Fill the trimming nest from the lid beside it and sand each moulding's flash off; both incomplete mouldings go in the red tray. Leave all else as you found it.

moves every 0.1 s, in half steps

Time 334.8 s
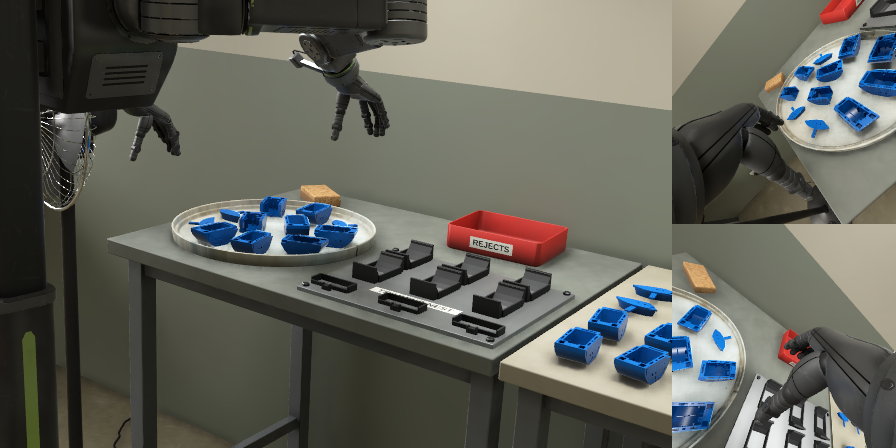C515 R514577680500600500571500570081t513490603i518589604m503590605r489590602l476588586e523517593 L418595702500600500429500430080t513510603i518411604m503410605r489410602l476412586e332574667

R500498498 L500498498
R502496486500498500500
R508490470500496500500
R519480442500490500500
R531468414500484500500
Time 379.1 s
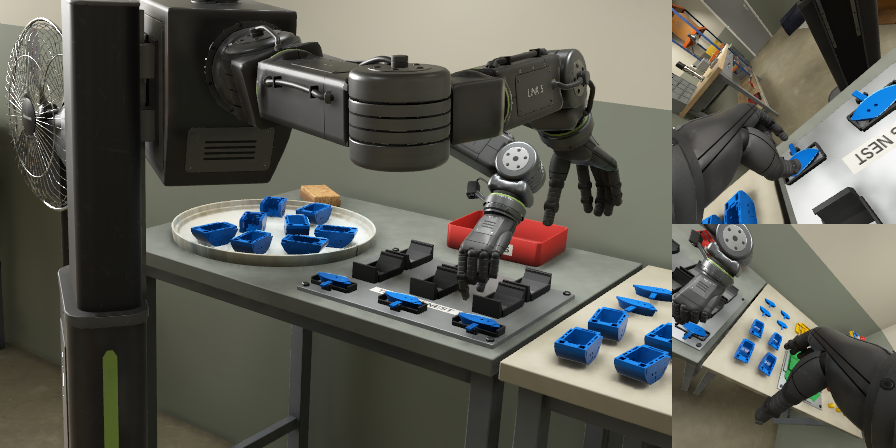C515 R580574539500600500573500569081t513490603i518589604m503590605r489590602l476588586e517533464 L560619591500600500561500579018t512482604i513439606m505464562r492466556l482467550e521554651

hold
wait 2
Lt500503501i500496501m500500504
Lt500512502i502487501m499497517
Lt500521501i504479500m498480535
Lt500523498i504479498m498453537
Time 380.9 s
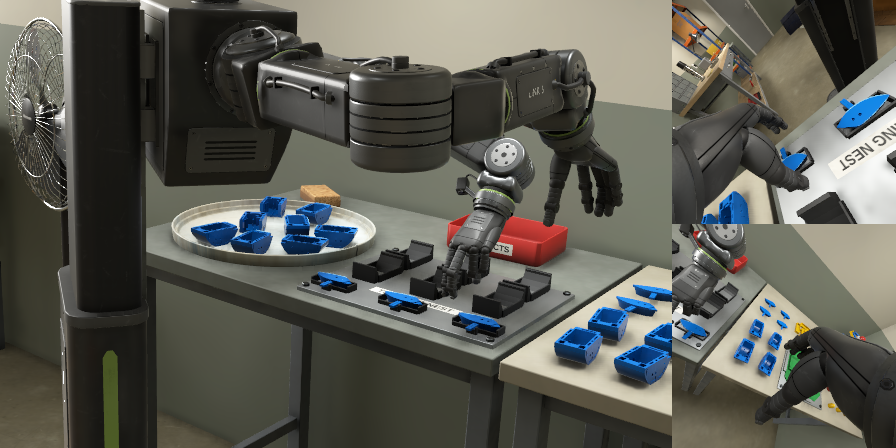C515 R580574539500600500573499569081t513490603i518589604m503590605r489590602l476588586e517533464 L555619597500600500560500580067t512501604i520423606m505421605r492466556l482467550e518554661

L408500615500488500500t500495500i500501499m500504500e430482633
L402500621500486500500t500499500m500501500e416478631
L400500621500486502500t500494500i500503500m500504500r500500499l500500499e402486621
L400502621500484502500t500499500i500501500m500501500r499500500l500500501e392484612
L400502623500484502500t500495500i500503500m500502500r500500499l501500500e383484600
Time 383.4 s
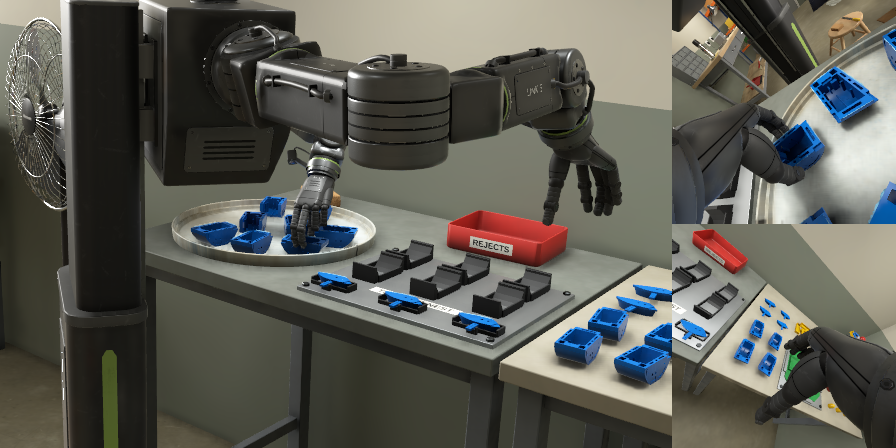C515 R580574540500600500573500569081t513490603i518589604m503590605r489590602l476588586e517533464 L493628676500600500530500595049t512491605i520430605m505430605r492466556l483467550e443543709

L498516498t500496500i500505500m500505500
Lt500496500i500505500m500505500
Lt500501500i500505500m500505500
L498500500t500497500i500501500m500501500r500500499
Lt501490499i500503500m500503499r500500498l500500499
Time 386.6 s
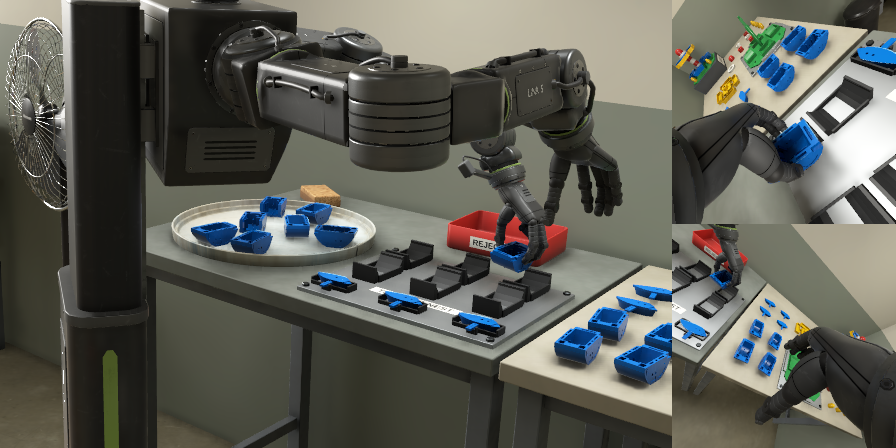C515 R580574539500600500573500569081t513490603i518589604m503590605r489590602l476588586e517533464 L586618635489599507424487564041t513488605i520435605m506434605r491464547l482464543e510543679

L550538477502484498500
L520532492
hold
hold
hold
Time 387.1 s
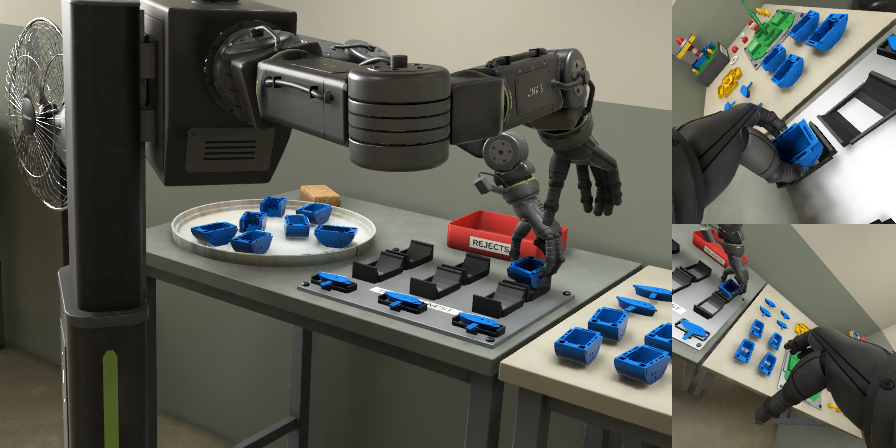C515 R580574539500600500573500569081t513490603i518589604m503590605r489590602l476588586e517533464 L591623633489599507421487560041t513488605i520435605m506434605r491464547l482464543e514548671

hold
L498500502500498498500
L498502504500496500500
L498506504
L498510502500498500500e506502490
L500510500498500498500
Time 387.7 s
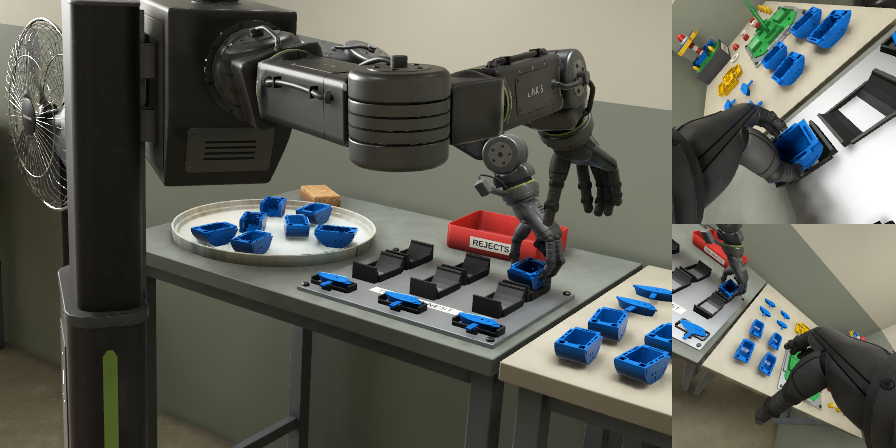C515 R580574539500600500573500569081t513490603i518589604m503590605r489590602l476588586e517533464 L591624633489599507420487559041t513488605i520435605m506434605r491464547l482464543e515548671

L500508500496500496500
L496510502494500490500
L492512504490500486500
L492512504490500486500
L494510506492500488500t501487498i499506499m499505499
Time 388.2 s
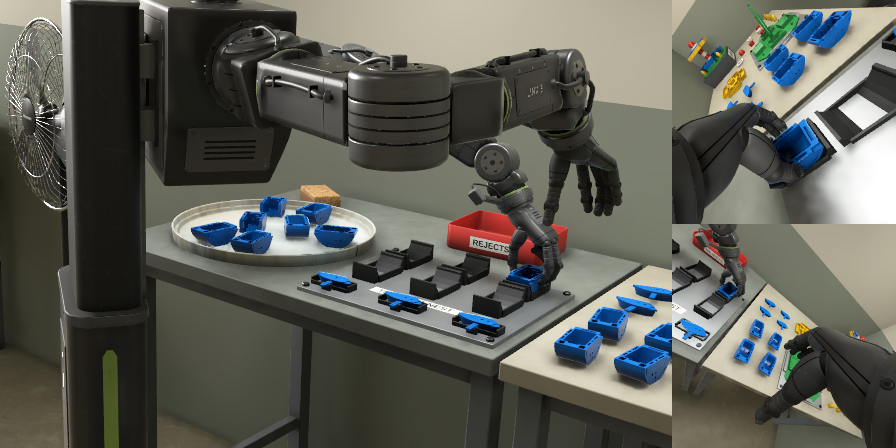C515 R580574539500600500573500569081t513490603i518589604m503590605r489590602l476588586e517533464 L591627633496600502419496559041t513489605i520435605m506435605r491464547l482464543e513551673

Lt500496500i500502500m500502500
L494502502t500501500i500499500m500499500
L496498500498500498500t500501500i500499500
Lt500502500i500498500m500498500
Lt500502500i500498500m500498500
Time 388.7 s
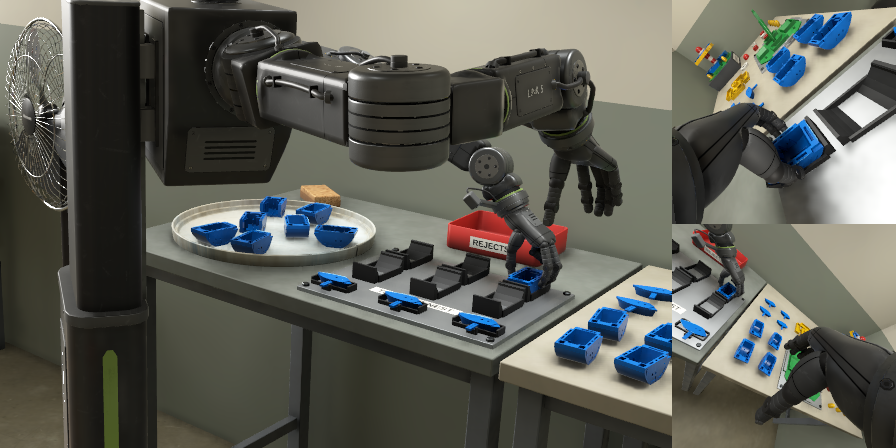C515 R580574539500600500573500569081t513490603i518589604m503590605r489590602l476588586e517533464 L591628633499600500419500559045t512491605i520433605m505433605r491464547l482464543e511552675

Lt500505500i500494500m500495500r500501501l500501501
Lt500503500m500495500l501502502
Lr500501505l500501503
Lr500501504l501501505
hold
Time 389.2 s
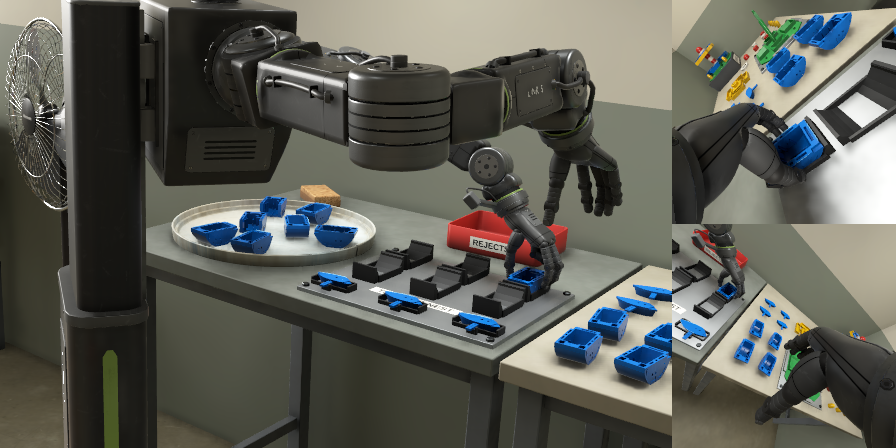C515 R580574539500600500573500569081t513490603i518589604m503590605r489590602l476588586e517533464 L591628633499600500419500559054t512495605i520428605m506428605r491466551l482466546e511552675

Lt500499500r500500504l500500502
Lr500500504l500500501
Lr500500502l500500501
Lr500500501l501501501
hold
L496496502t500502500i500498500m500498500
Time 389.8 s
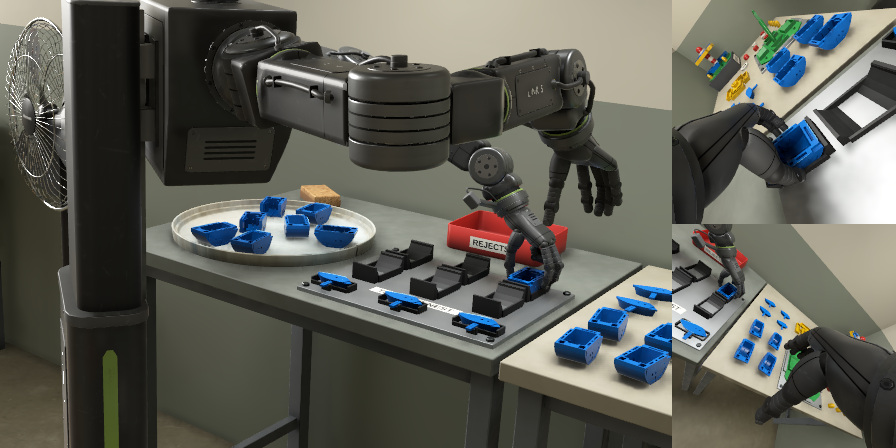C515 R580574539500600500573500569081t513490603i518589604m503590605r489590602l476588586e517533464 L591628633499600500419500559054t512494605i520427605m506427605r491466555l482467550e511552675

L494482504
L486464510500502500500
L462456527500510500500
L437460547500520500500
L411474567500530500500
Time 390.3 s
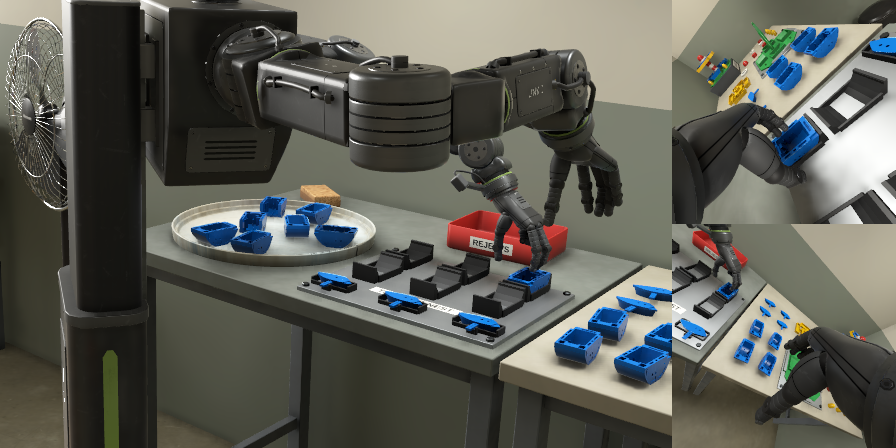C515 R580574539500600500573499569081t513490603i518589604m503590605r489590602l476588586e517533464 L584621639500600500424500565057t512496605i520426605m506426605r491466555l482467550e507548682

L393488580500538500500e417500581
L385498586500544502500
L383500586498546502500
L383500586498548502500
L381500588500550500500
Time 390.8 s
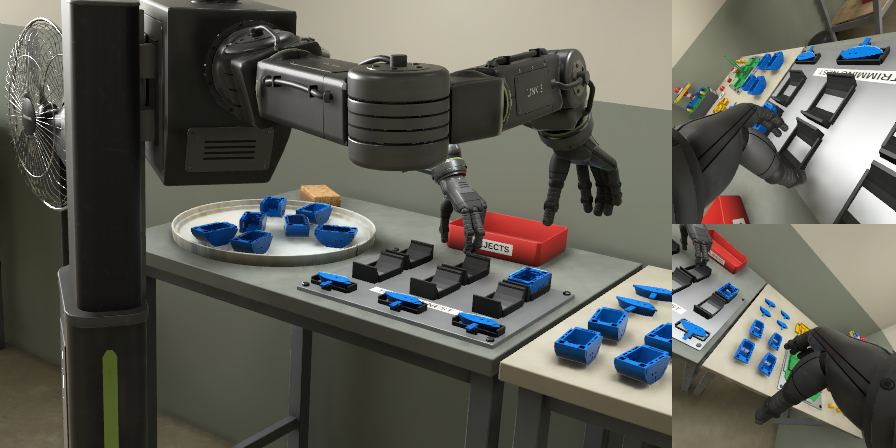C515 R580574540500600500573500569081t513490603i518589604m503590605r489590602l476588586e517533464 L559620657500600500449500586057t512496605i520426605m506426605r491466555l482467550e487549698

L383500588500552500500e417500539
L383500588500552500500
L383500588498550502500
L383502588500550502500
L383502588500548502500
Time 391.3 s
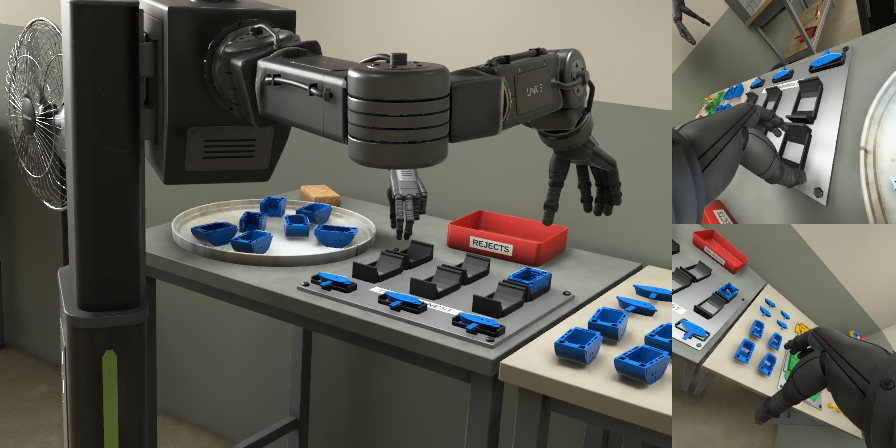C515 R580574540500600500573500569081t513490603i518589604m503590605r489590602l476588586e517533464 L537620674500600500481500598057t512496605i520426605m506426605r491466555l482467550e467548706

L383500586500548502500
L385500584500544502500
L391500580500540502500
L409500567500532502500
L433500551500522502500
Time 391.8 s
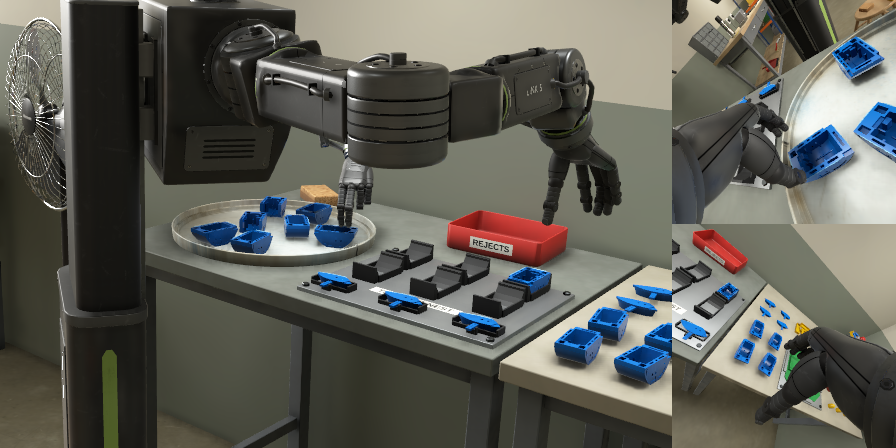C515 R580574540500600500573500569081t513490603i518589604m503590605r489590602l476588586e517533464 L512620693500600500515500599057t512496605i520426605m506426605r491466555l482467550e453546709

L460500529500512502500
hold
L494500502
hold
hold
L498516500e510500500
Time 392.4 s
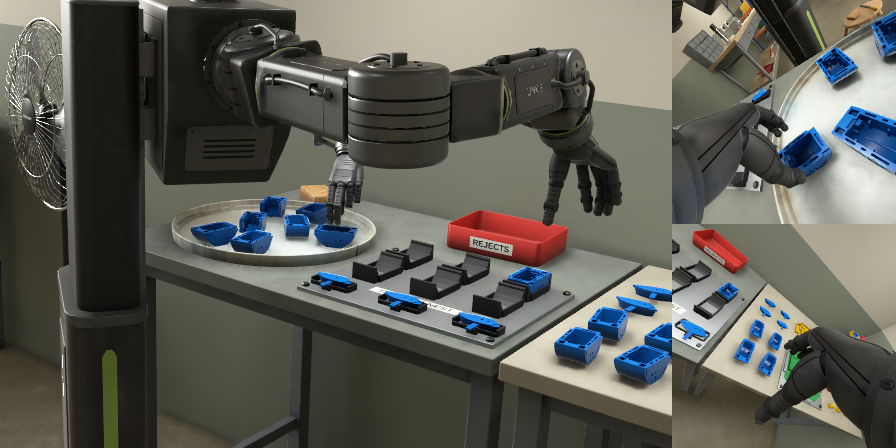C515 R580574540500600500573500569081t513490603i518589604m503590605r489590602l476588586e517533464 L508621696500600500518500598057t512496605i520426605m506426605r491466555l482467550e450545709

L496534500500502498500t500498500i500503500m500503500
L498542500t500496500i500505500m500505500
L498538500i500505500m500505500
L498524498t500496500i500505500m500505500
L498514498t500496500i500505500m500505500
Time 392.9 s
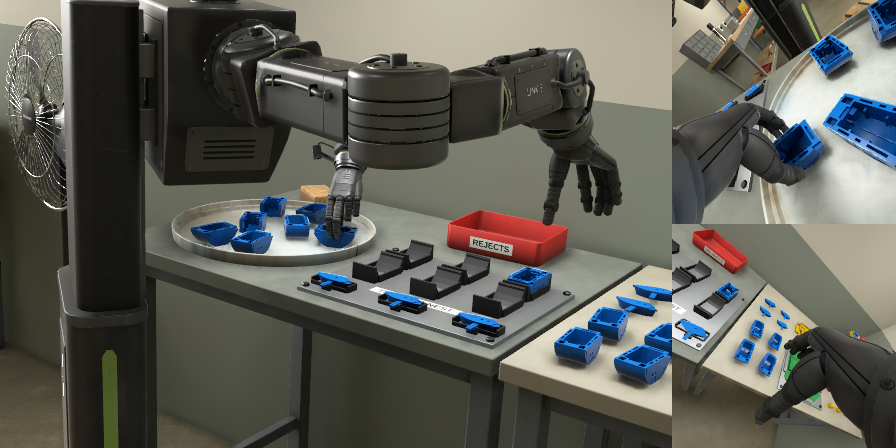C515 R580574540500600500573500569081t513490603i518589604m503590605r489590602l476588586e517533464 L508628696500600500519500598048t512492605i520431605m506431605r491466555l482467550e453547709

L498506498t500496500i500505500m500505500
Lt500496500i500505500m500505500
Lt500498500i500501500m500501500
Lt501492499i499503499m500503499r500500499l500500499
Lt501485498i499505499m500505498r500500497l500500498
Lt501484498i499507499m500506498
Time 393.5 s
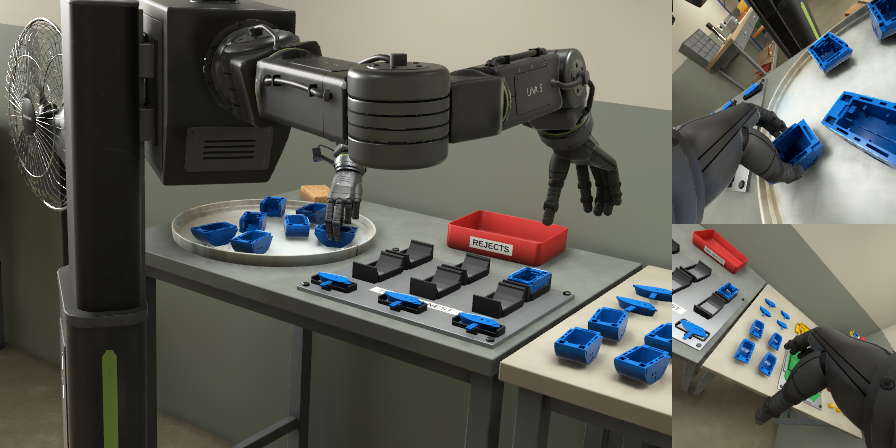C515 R580574540500600500573500569081t513490603i518589604m503590605r489590602l476588586e517533464 L508629696500600500519500598042t513489604i520435605m506435605r491466553l482467548e453547709

Lt501484497i500509499m499508498l501500498
Lt501484498r500500498l501499498
Lr500500498
L498496500i499508499r500500498l500500498
L498476500
L502454498r500500498l500500498
L518438490
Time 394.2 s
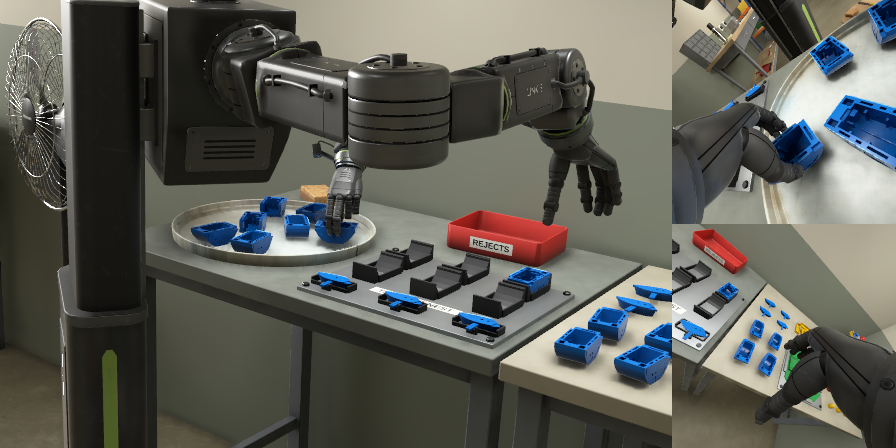C515 R580574540500600500573500569081t513490603i518589604m503590605r489590602l476588586e517533464 L508626696500600500519500598041t513489604i520435605m505435605r492466550l482467545e452546709

L538436479
L573452463m500508499r500499499l500499499
L605472446e592504489
L627490436e622506478
L635496432500498500500e628504468
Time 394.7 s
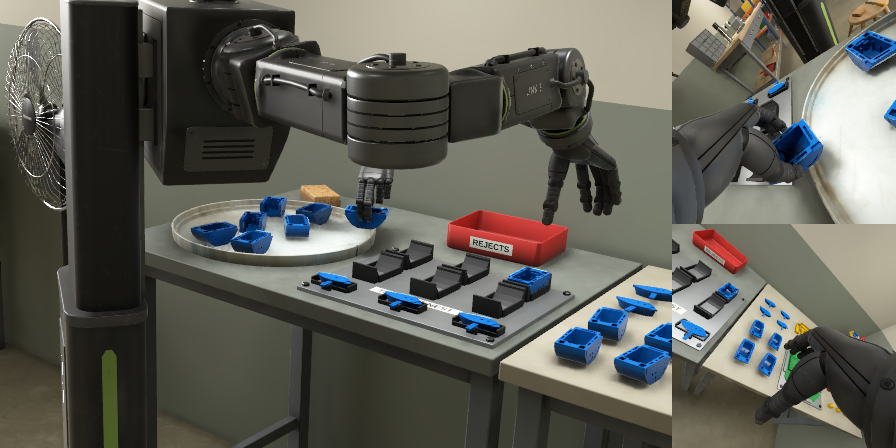C515 R580574540500600500573500569081t513490603i518589604m503590605r489590602l476588586e517533464 L525617688500600500519500598041t513489605i520435605m505435605r492466548l482466543e465546707

L633498426502488500500t500484498r500499499l500499499e617508460
L627496418502476498500e605510456
L617496406504460498500e583506459
L606498394506448498500e569512461
L594500383508438498500e557508465
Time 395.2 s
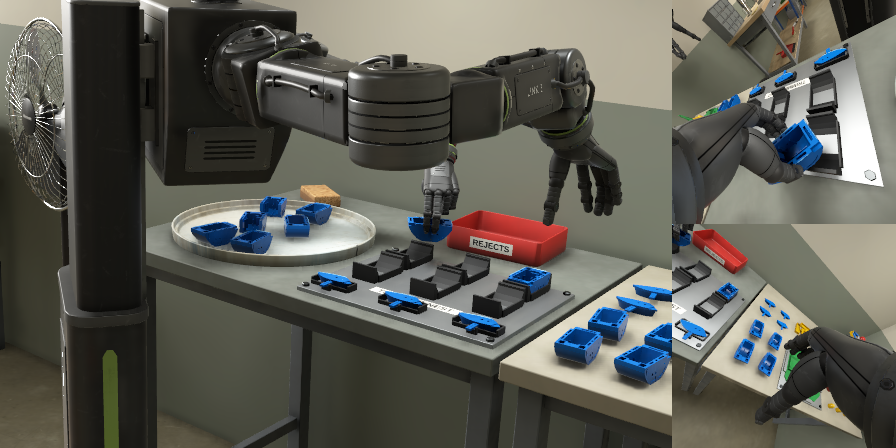C515 R580574540500600500573500569081t513490603i518589604m503590605r489590602l476588586e517533464 L553616669499600502499498600041t512489605i520435605m505435605r492465547l482465542e487547698

L584500373508432498500e552494467
L568498365508430498500
L556498357506428500500
L544496353506430500500
L538498351504432500500e583450427
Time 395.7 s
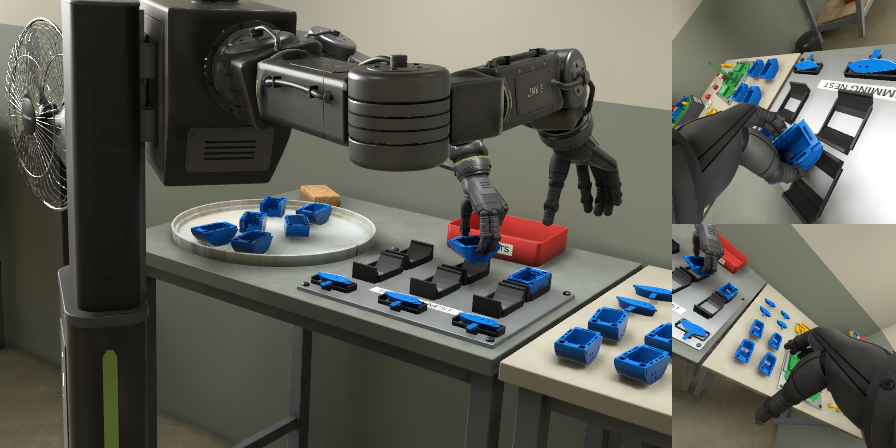C515 R580574540500600500573500569081t513490603i518589604m503590605r489590602l476588586e517533464 L569617640495600508449490585041t512489605i520435605m505435605r492465547l482465542e500543689

L534504355502438500500e589450409
L530514366502446502500
L521528400502462502500
L511536438500476500500
L502530474
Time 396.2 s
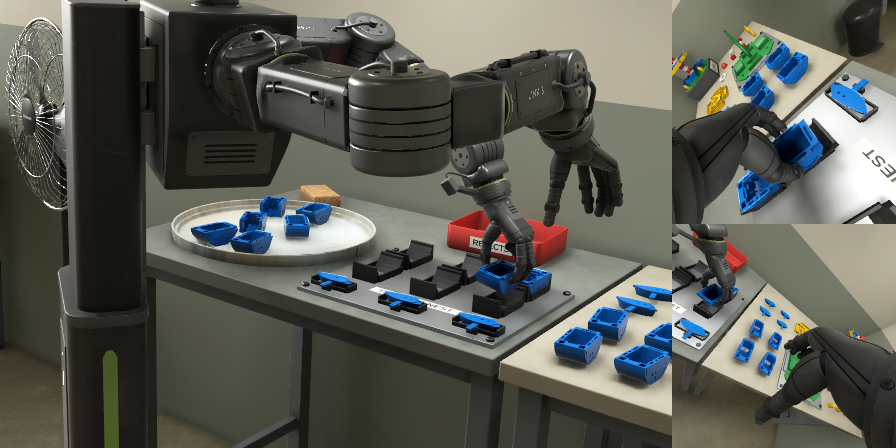C515 R581574539500600500573499569081t513490603i518589604m503590605r489590602l476588586e517534464 L575621614490599508422487561041t512489605i520435605m505435605r492465547l482465542e516537671

L498516492
hold
hold
hold
L498500500502500498500
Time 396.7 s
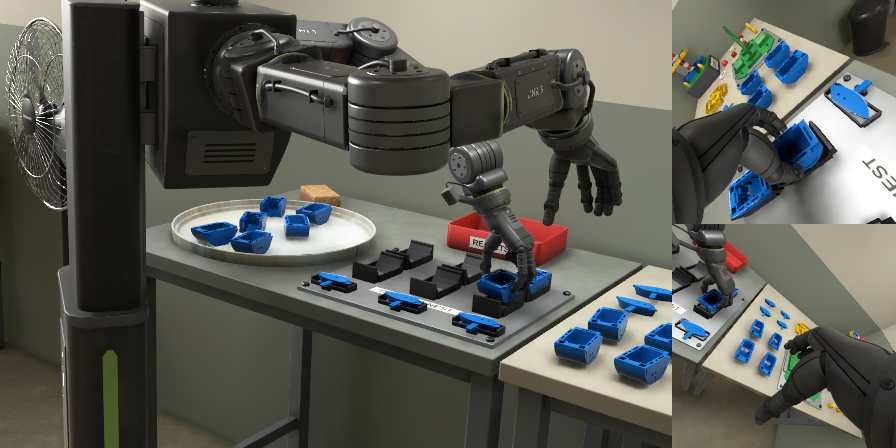C515 R580574539500600500573500569081t513490603i518589604m503590605r489590602l476588586e517534464 L575623613490599507421488560041t512489605i520435605m505435605r492465547l482465542e516539670

L500502500502500496500
L500506500
L500510500
L498510498500500498500
L498508498498500496500
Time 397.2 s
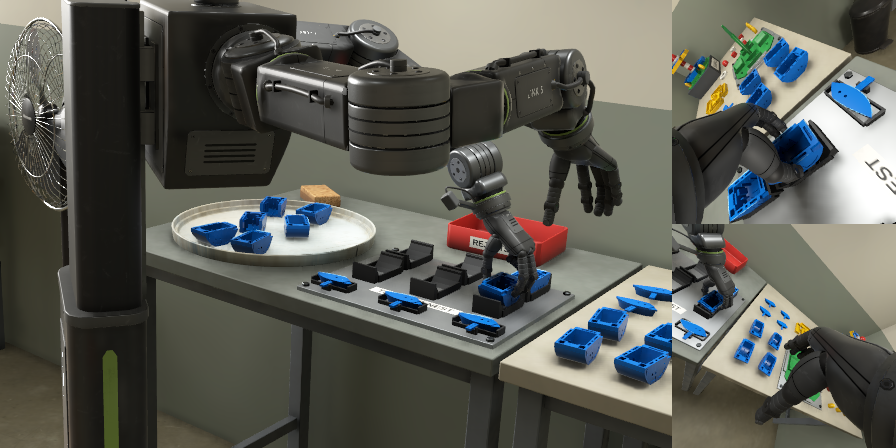C515 R580574539500600500573500569081t513490603i518589604m503590605r489590602l476588586e517534464 L576625612492599508421489560041t512489605i520435605m505435605r492465547l482465542e516540669

L498508502494500490500
L494512506490500486500
L492512506488500486500
L492512504490500488500t501487498i500505499m500505498r500499500
Lt500496500i500502500m500502500
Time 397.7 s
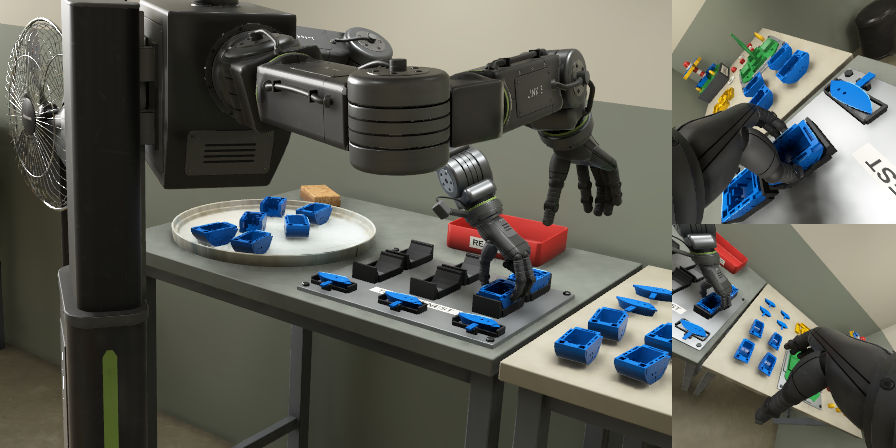C515 R580574539500600500573500569081t513490603i518589604m503590605r489590602l476588586e517534464 L576627613500600502420499560041t512490605i520436605m505436605r492464547l482465542e514544673

Lt500501500i500499500m500499500r500501500
Lt500502500i500499500m500499500r500501500
Lt500502500i500498500m500498500
Lt500502500i500498500m500498500
Lt500505500i500494500m500493500r500500501l500500501
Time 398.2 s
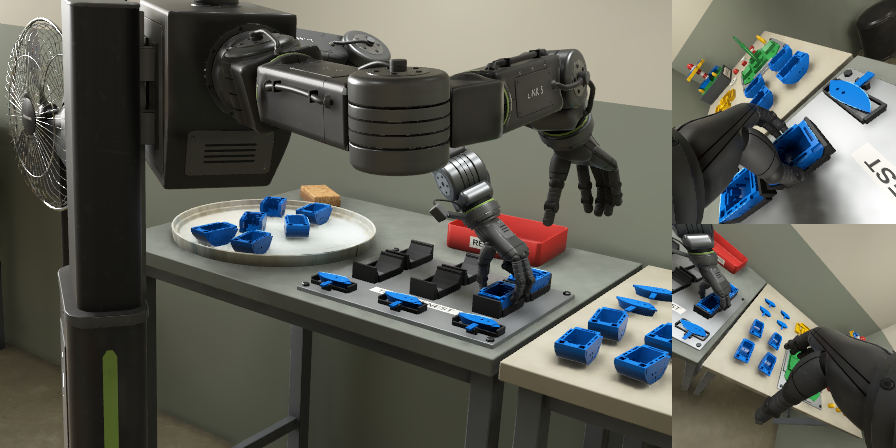C515 R580574539500600500573500569081t513490603i518589604m503590605r489590602l476588586e517534464 L575628613501600501420500560046t512492605i520434605m505434606r492465547l482465542e513545674

Lt501502500r500502502l501502502
Li500496500r500501505l500501503
Lr500501504l500502505
Lt500499500l500501504
Lr500500502l500500503
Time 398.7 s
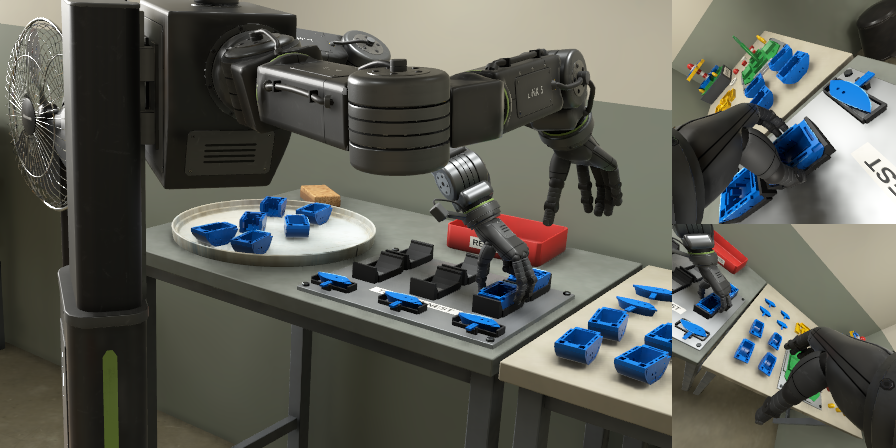C515 R580574539500600500573500569081t513490603i518589604m503590605r489590602l476588586e517534464 L575628613501600501420500560054t513495605i520428605m505427605r492467552l482467548e513545674

Ll501500501
Lr500500502l501500501
Ll500500501
Lr500500502l500500501
L496496502t500502500i500497500m500498500
L494482504
L488464512i500498500e494468514
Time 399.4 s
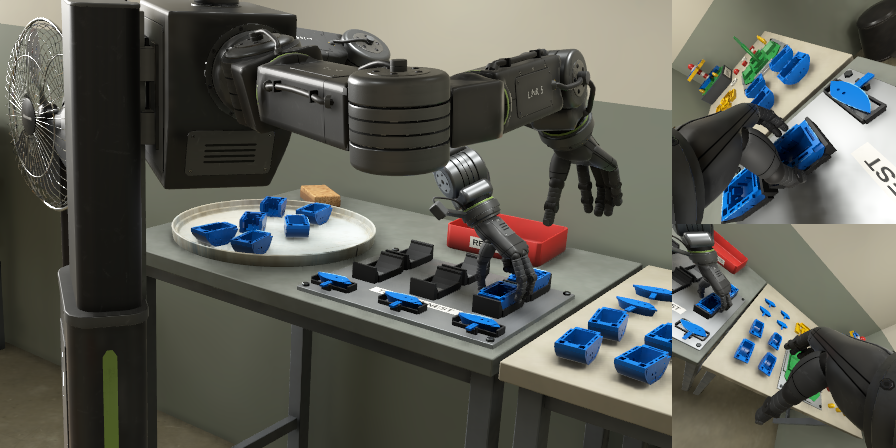C515 R580574539500600500573500569081t513490603i518589604m503590605r489590602l476588586e517534464 L575626613501600501420500560057t512496605i520425605m505425605r492467555l482467550e513544674

L469458538500498500500
L447462567
L427476593500496500500
L418488607500494500500
L410498613500494502500e405482585
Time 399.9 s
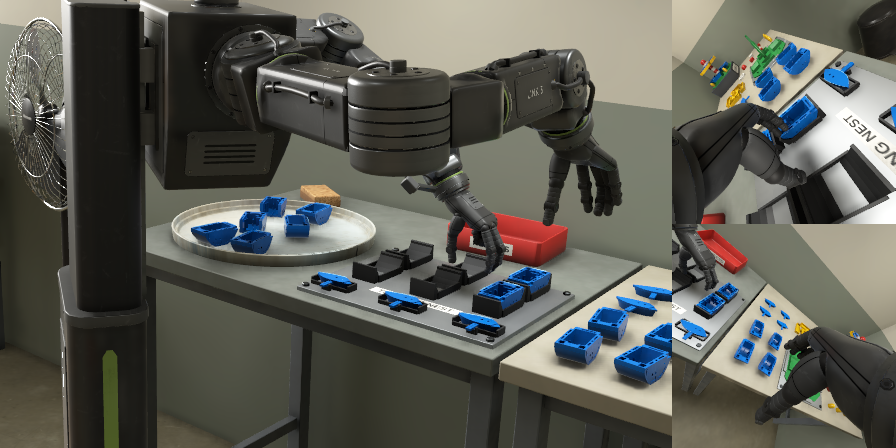C515 R580574540500600500573499569081t513490603i518589604m503590605r489590602l476588586e517534464 L563620630502600501418501558058t512496605i520425605m505425605r492467555l482467550e501539689

L408500613500494502500e401480575
L404500607498494502500e383492574
L398500604498494502500e367510568
L389502596500494502500e359514558
L383502590500494502500e349514546
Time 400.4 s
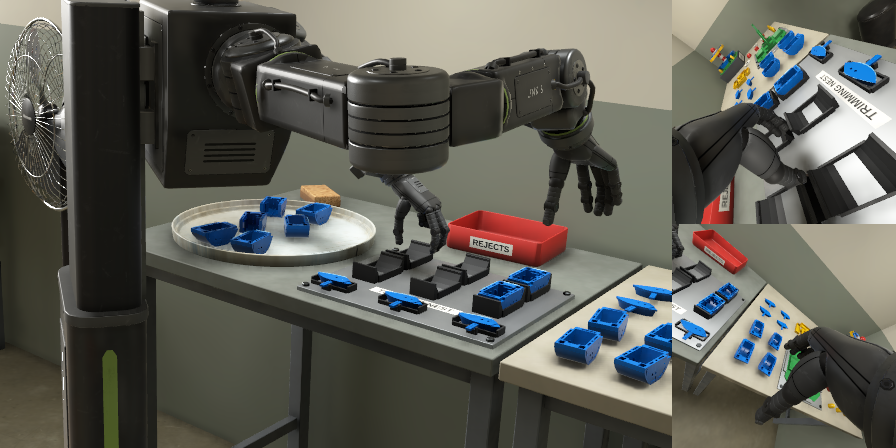C515 R580574540500600500573500569081t513490603i518589604m503590605r489590602l476588586e517534464 L541620653502600501416501554058t512496605i520425605m505425605r492467555l482467550e474538705

L377502580500492502500e342512532
L373502570500492502500e336516516
L367502562500492502500
L363502554500494502500
L361502548500494502500
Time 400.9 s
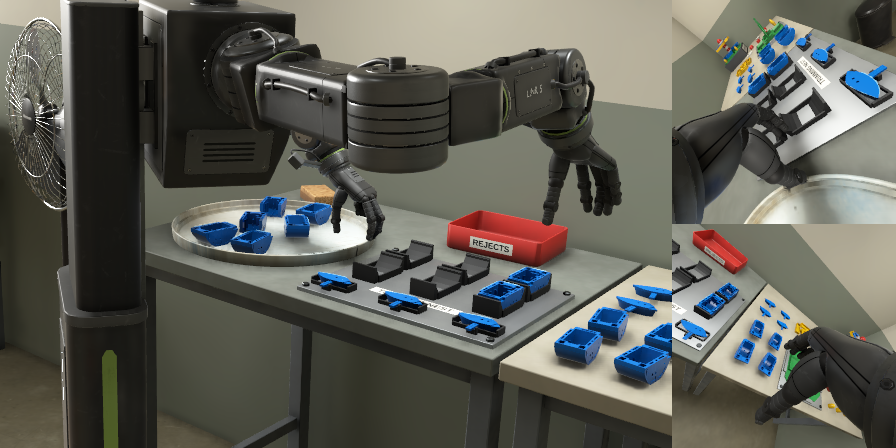C515 R580574540500600500573500569081t513490603i518589604m503590605r489590602l476588586e517534464 L516620667501600500413501549058t512496605i520425605m505425605r492467555l482467550e438540709

L359502540500494502500
L358502534500494502500
L356502530500494502500
L358502526500494502500
L364500524500494502500e393454418
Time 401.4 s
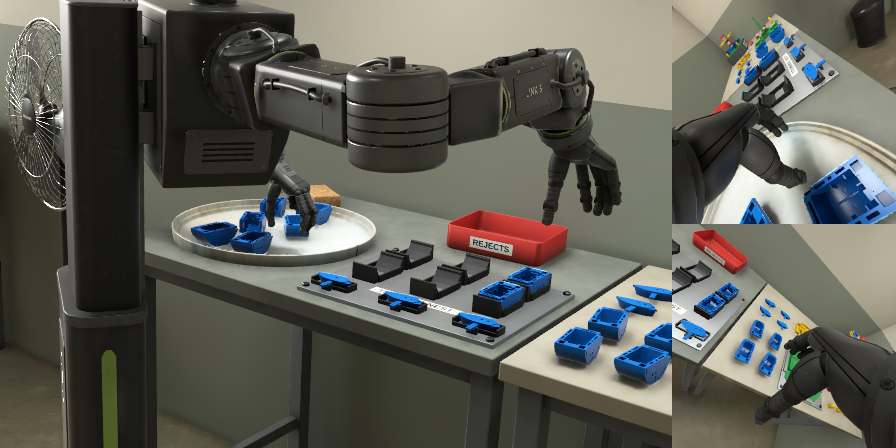C515 R580574540500600500573500569081t513490603i518589604m503590605r489590602l476588586e517534464 L482621675501600500410501545058t512496605i520425605m505425605r492467555l482467550e405535696

L388500520
L414500513
L450500509500498502500
R500500500
hold
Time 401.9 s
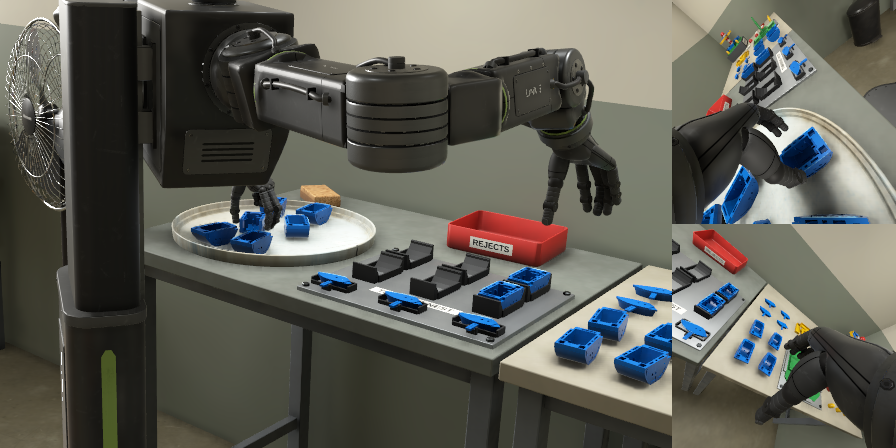C515 R580574540500600500573500569081t513490603i518589604m503590605r489590602l476588586e518534464 L468620677500600500410500543058t512496605i520425605m505425605r492467555l482467550e392530684

L498500502500500500500
L498500500
hold
hold
L498518498
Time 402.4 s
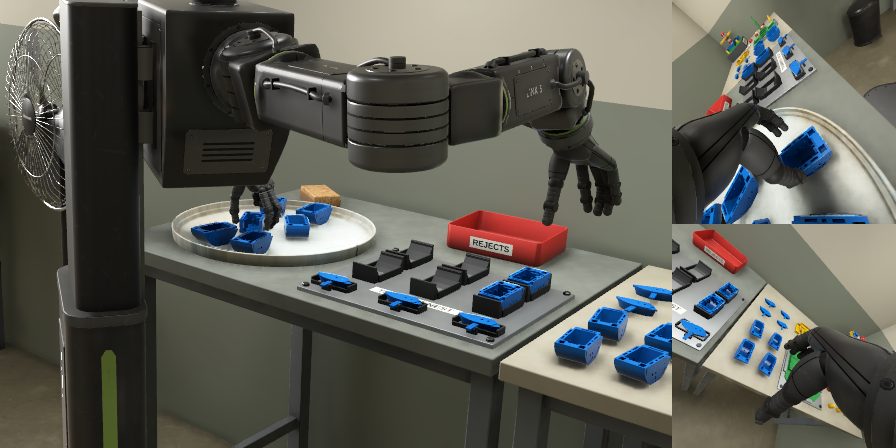C515 R580574540500600500573500569081t513490603i518589604m503590605r489590602l476588586e518534464 L468621677500600500410500543058t512496605i520425605m505425605r492467555l482467550e392530684

L498536498t500498500i500503500m500503500
L498544500t500496500i500505500m500505500
L500538500t500496500i500505500m500505500
L500526500t500496500i500505500m500505500
L498514498t500496500i500505500m500505500
